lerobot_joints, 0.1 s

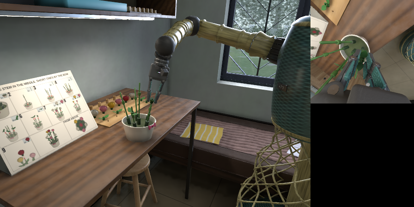R joints 107 42 72 112 -90 -69 167, 737 -99 171, 23 12 -97, -97 14 -21, 19. Torso joints 612. Camera 839 855 493, -11 -93 -34, -99 11 2
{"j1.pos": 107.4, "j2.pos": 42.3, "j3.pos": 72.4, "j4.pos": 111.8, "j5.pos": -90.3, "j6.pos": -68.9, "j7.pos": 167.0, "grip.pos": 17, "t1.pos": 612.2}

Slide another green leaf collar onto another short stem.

{"j1.pos": 106.7, "j2.pos": 41.9, "j3.pos": 71.6, "j4.pos": 111.4, "j5.pos": -91.3, "j6.pos": -67.7, "j7.pos": 167.2, "grip.pos": 0, "t1.pos": 612.2}
